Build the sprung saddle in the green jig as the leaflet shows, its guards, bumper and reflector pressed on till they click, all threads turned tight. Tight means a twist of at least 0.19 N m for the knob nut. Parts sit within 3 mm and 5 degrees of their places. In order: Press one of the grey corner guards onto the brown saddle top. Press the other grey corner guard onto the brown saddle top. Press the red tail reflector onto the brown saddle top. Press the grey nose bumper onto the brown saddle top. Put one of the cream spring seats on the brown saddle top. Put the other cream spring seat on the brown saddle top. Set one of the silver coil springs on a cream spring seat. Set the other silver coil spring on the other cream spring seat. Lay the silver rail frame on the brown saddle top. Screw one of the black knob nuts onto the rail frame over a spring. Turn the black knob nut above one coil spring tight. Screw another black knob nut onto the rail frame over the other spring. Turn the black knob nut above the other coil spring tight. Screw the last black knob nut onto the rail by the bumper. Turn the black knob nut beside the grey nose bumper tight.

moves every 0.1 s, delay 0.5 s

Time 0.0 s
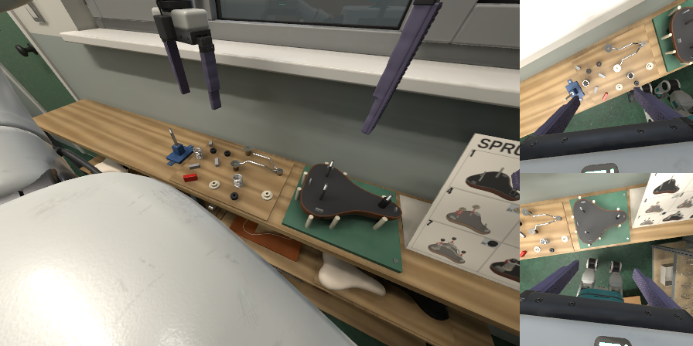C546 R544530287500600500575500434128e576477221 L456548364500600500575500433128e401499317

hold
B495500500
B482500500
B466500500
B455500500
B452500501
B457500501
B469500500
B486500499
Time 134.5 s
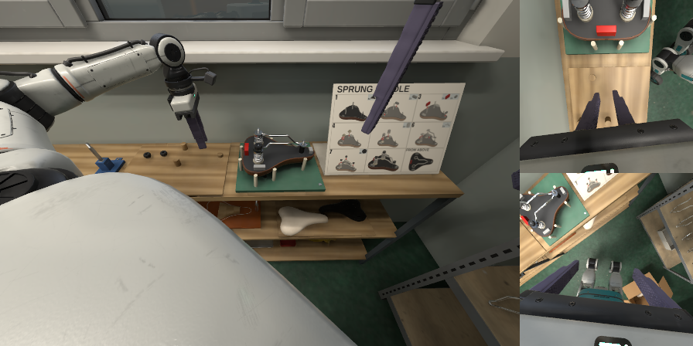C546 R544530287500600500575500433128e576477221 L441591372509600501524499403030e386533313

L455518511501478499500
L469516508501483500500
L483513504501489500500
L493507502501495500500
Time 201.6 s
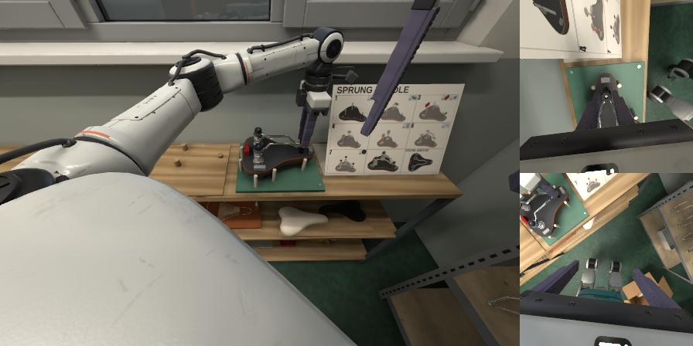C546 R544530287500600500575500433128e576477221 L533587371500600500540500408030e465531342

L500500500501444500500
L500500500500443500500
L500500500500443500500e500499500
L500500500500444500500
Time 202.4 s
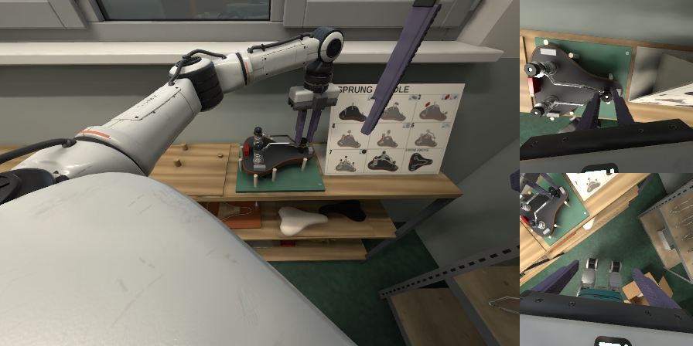C546 R544530287500600500575500434128e576477221 L533587371499600500589501546030e465531341

L500500500500479500500
hold
hold
hold
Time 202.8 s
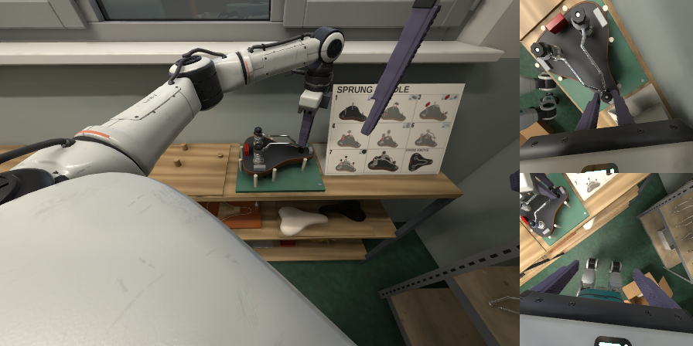C546 R544530287500600500575500433128e576477221 L533586371500600500523500597030e464530342

L500500500500500500470
hold
hold
hold
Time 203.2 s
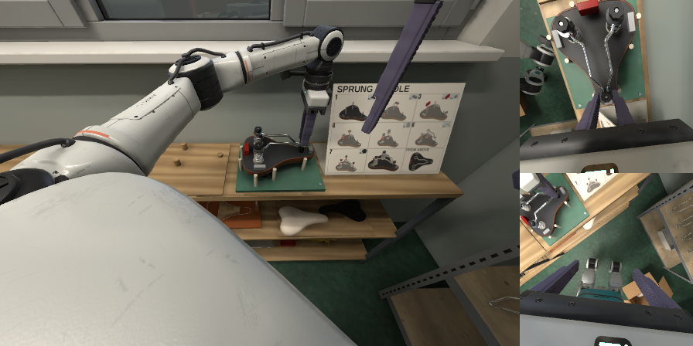C546 R544530287500600500575500433128e576477221 L533586371500600500504500600030e465531342

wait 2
L500500500500513500500
L500500500500537500500
L500500500500552500500e499497500
L500500499500556500500
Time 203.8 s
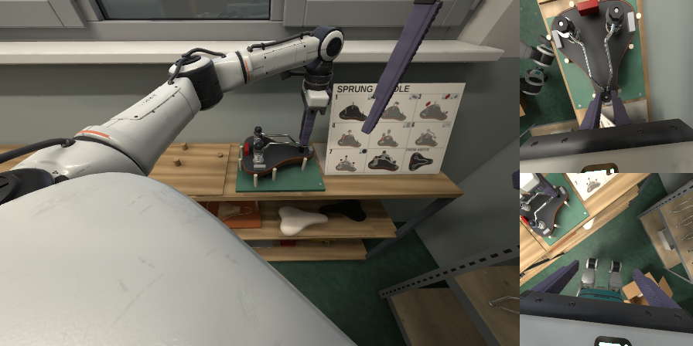C546 R544530287500600500575500433128e576477221 L533586371500600500504500600022e465531342

L500500499500556500500
L500500500500556500500
L500500500500557500500e500498500
L499500500500557500500
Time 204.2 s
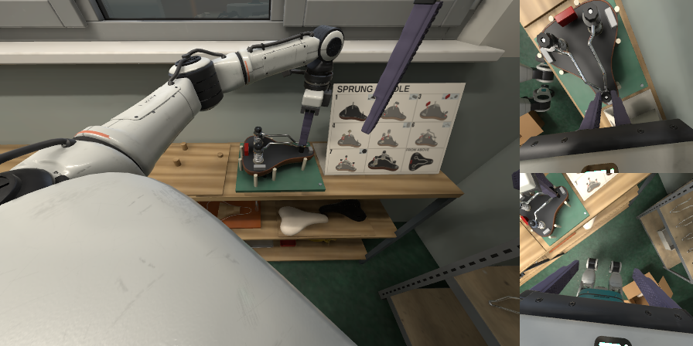C546 R544530287500600500575500434128e576477221 L533587371500600500550500587022e464530342

L499500500500556500500
L499500500500556501500
L499500500500557501500e501498500
L498500500500557501500
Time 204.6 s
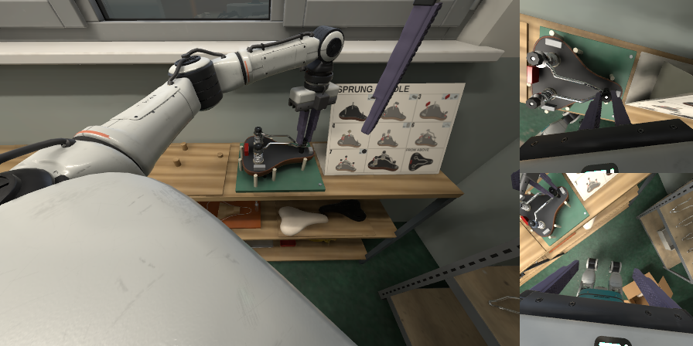C546 R544530287500600500575500433128e576477221 L533586371500600500598500518022e464530342

L498500500500556501500
L498501500500556501500
L498500500500556501500e501498500
L498500500500556501500
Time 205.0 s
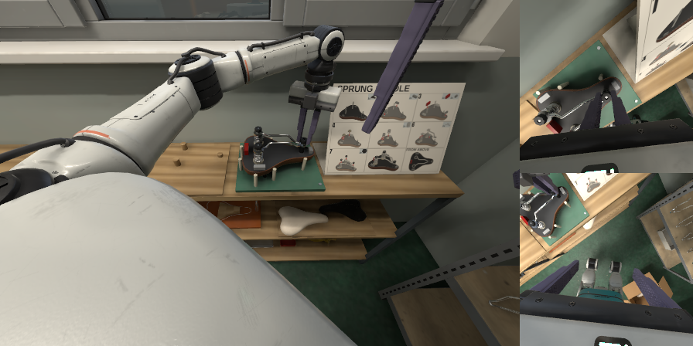C546 R544530287500600500575500434128e576477221 L533587370500600500577500436022e464531342

L498500501500557501500
L498500501500557501500
L498500500500543501510e499497499
L498500500500520501508
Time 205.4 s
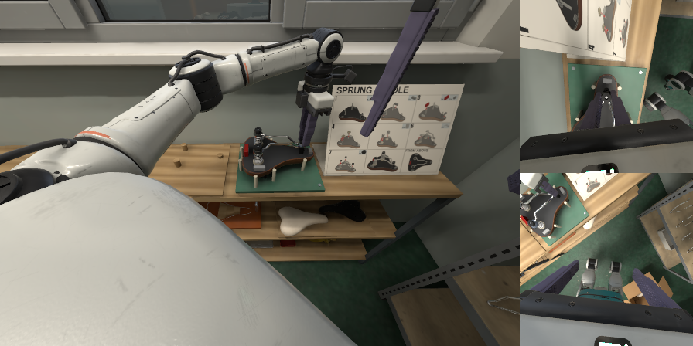C546 R544531287500600500575500433128e576477221 L533588370501600500490500401022e464531342

hold
hold
hold
L501500500500500500500
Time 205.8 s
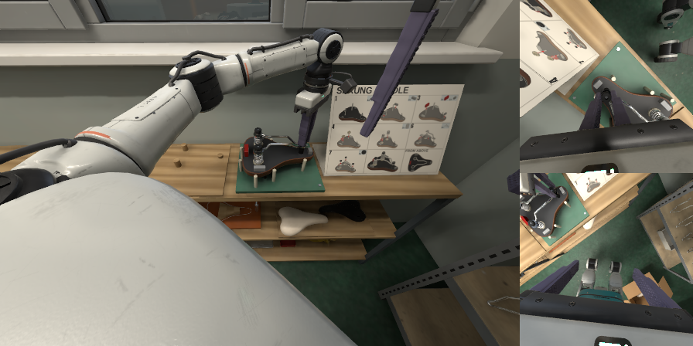C546 R544530288500600500575500433128e576477221 L533587370500600500429500429022e464530342

L501500500500487500500
L500500500500464500500
L500500500500448500500
L500500500500444500500
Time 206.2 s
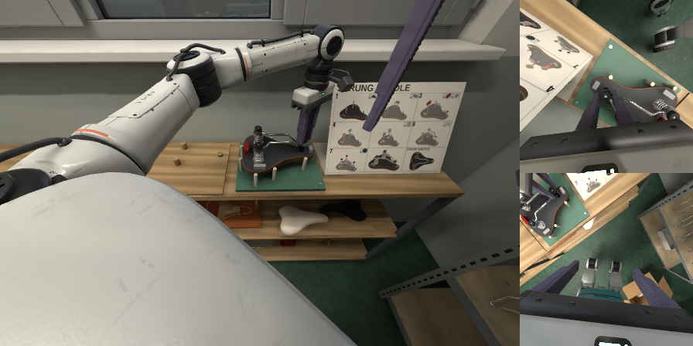C546 R544529287500600500575500433128e576477221 L533586371500600500426500432030e464529341

L500500500500444500500e498498500
L500500500500443500500
L500499500500443500500
L500500500500444500500
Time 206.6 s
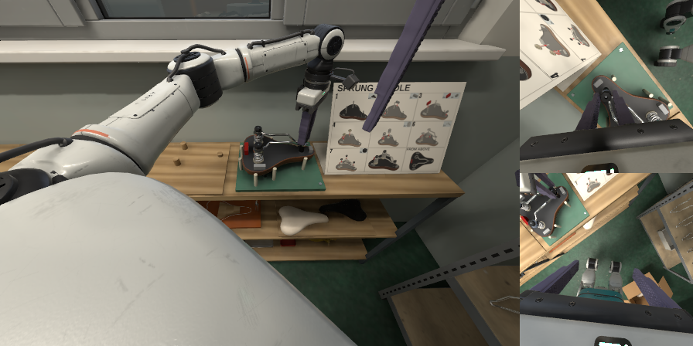C546 R544529287500600500575500433128e576477221 L533586371500600500465500406030e464530342

L500500500500444500500e499498500
L500500500500443500500
L500499500500443500500
L500500500500444500500
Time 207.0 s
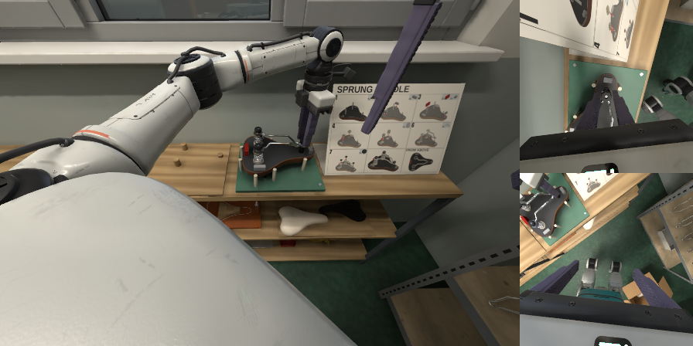C546 R544530287500600500575500433128e576477221 L533587371500600500550500413030e464530342

L500500500500444500500e501499500
L500500500500443500500
L500500500500443500500
L500500500500444500500e500499500
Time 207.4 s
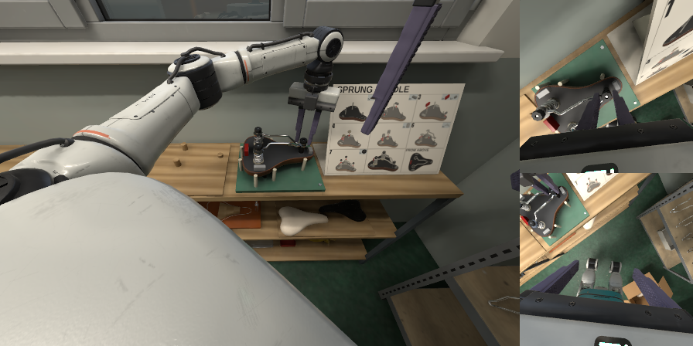C546 R544530287500600500575500433128e576477221 L533587371500600500600500493030e464531342

L500500500500444500500
L500500500500444500500
L500501500500457500500
L500500500500479500500
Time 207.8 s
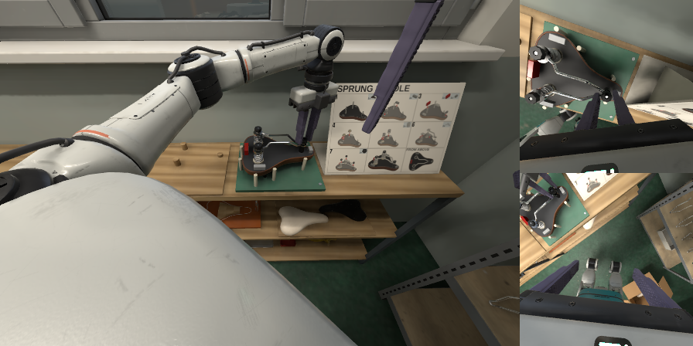C546 R544529287500600500575500433128e576477221 L533586371500600500577500564030e465530342

hold
hold
hold
L500500500501501500470
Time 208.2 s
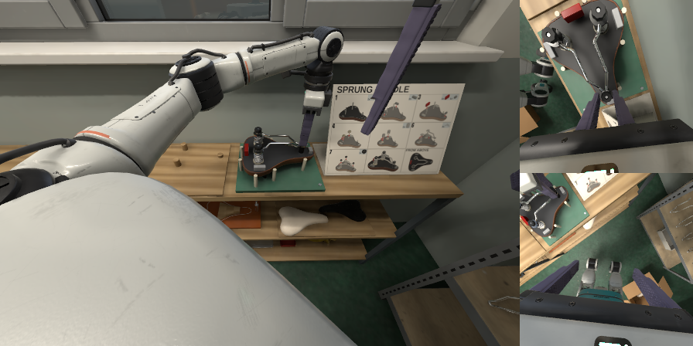C546 R544530287500600500575500433128e576477221 L533587371500600500506500600030e465531341

hold
L500500500500500500500
hold
hold
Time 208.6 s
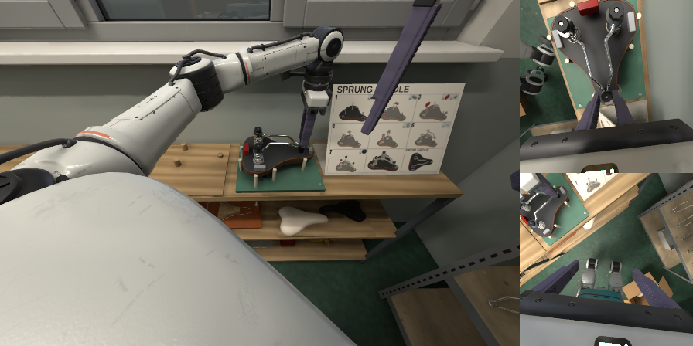C546 R544530287500600500575500433128e576477221 L533587371500600500504500600030e465531342

hold
L500500500500513500500
L500500500500536500500e499498500
L500500500499551500500
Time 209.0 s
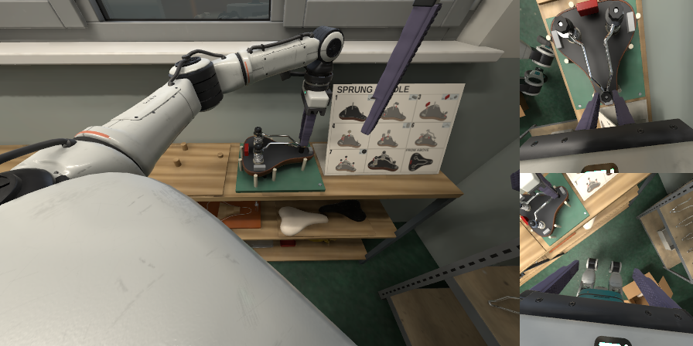C546 R544530287500600500575500433128e576477221 L533587371500600500504500600022e465531342

L500500499499556500500
L500500499499557500500e501498500
L500500500499556500500
L500500500499556500500
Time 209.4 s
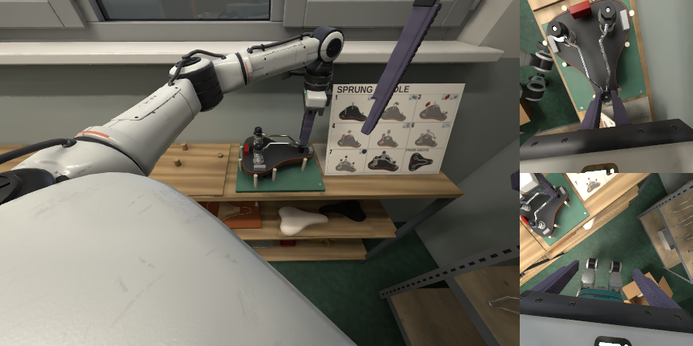C546 R544530287500600500575500433128e576477221 L533587371500600501530499595022e464531342

L499500499500557501500
L499500499500557501500e501497500
L499500500500556501500
L499500500500556501500
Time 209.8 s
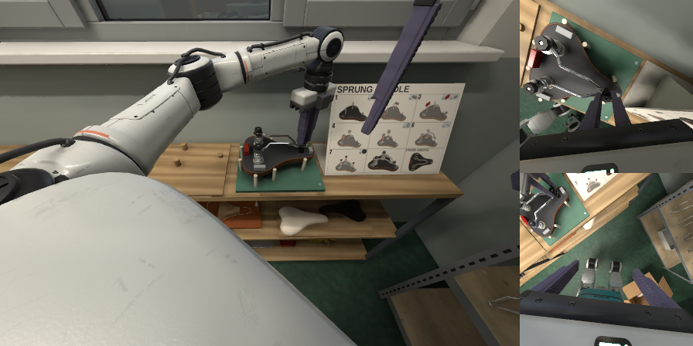C546 R544530287500600500575500433128e576477221 L533587371500600500592500539022e464531342

L498500500500557501500
L498500500500557501500e501498500
L498500500500556501500
L498500500500556501500
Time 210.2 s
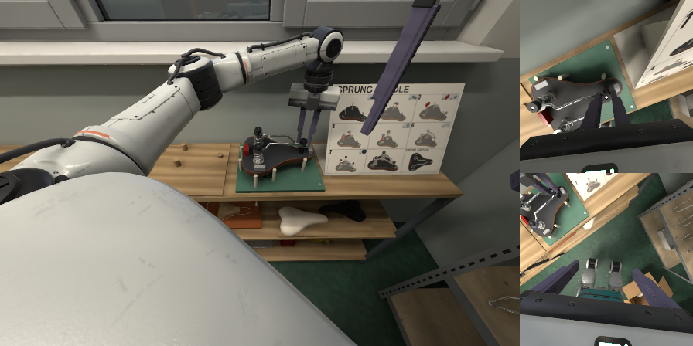C546 R544530287500600500575500434128e576477221 L533587371501600500589500454022e464531342

L498500501500557501500
L498500501500557501500e499497499
L498500500500556500500
L498500500500543500510
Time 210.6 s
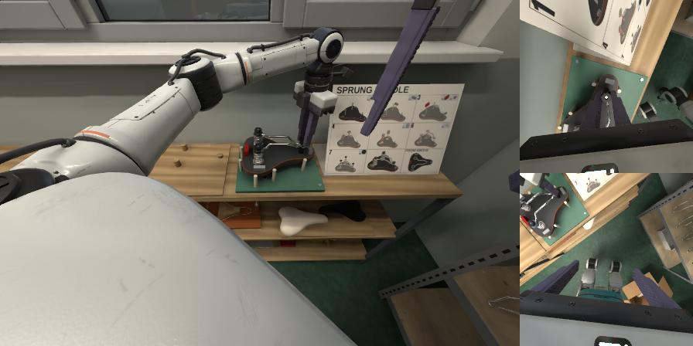C546 R544531287500600500575500433128e576477221 L533587370501600500522500403022e464531342

L498500501500520500508
hold
hold
L500500500500500500500
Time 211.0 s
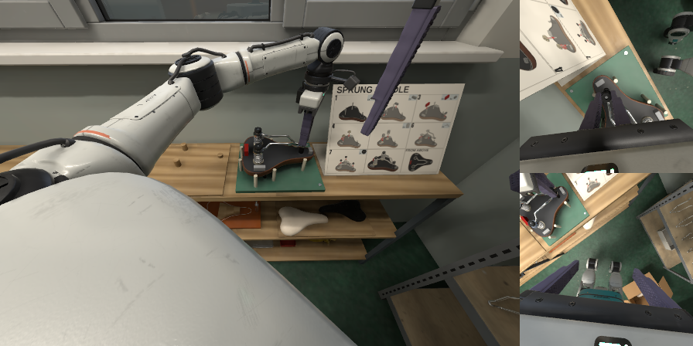C546 R544530287500600500575500433128e576477221 L533587370500600500440500420022e464530342

hold
L501500500500487500500
L500500500500464500500
L500500499500448500500e499499500
